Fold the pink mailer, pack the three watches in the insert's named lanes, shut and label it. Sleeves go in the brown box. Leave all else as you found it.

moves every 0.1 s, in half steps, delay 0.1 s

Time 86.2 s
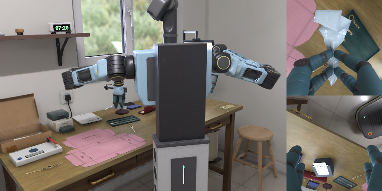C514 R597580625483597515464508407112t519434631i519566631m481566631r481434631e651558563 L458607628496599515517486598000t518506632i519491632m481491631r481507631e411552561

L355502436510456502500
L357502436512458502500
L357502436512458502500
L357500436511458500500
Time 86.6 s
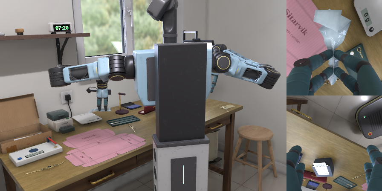C514 R597580625484597515464508407112t519434631i519566631m481566631r481434631e651557564 L431607617491598520490479597000t518506632i519491632m481491631r481507631e402542536

L357500436509456500500
L357500436509456500500
L357502436510456502500
L355502436512456502500
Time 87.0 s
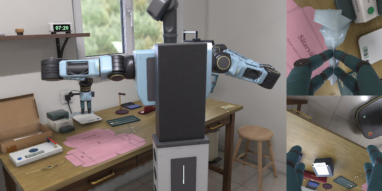C514 R597580625484597515464508407112t519434631i519566631m481566631r481434631e651557564 L411608609487597522469475592000t518506632i519491632m481491631r481507631e403534524

L356504438512456502500e515466448
L354506443512458502500e511482465
L354508450512460502500
L351512453507466501500
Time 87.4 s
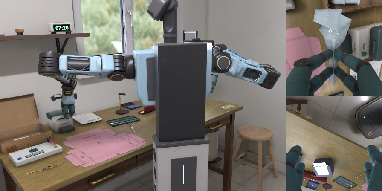C514 R597580625484597515464508407112t519434631i519566631m481566631r481434631e651557564 L387609599481595525448469580000t518506632i519491632m481491631r481507631e405528515

L351516458505476502500
L350518460
L351522462
L356536464
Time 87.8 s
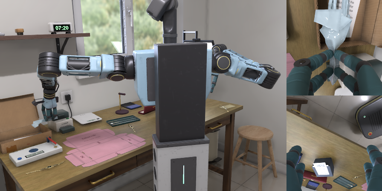C514 R597580625484597515464508407112t519434631i519566631m481566631r481434631e651557564 L362611592478594525437467570000t518506632i519491632m481491631r481507631e405528515

L365554471
L394578482
L425592493
L457590501
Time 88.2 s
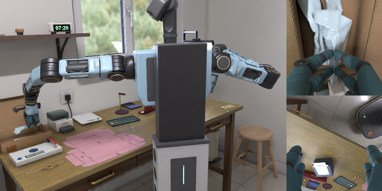C514 R597580625484597515464508407112t519434631i519566631m481566631r481434631e651557564 L340619587478594525436467569000t518506632i519491632m481491631r481507631e402536525

L480576504
L493550505
hold
L503510501
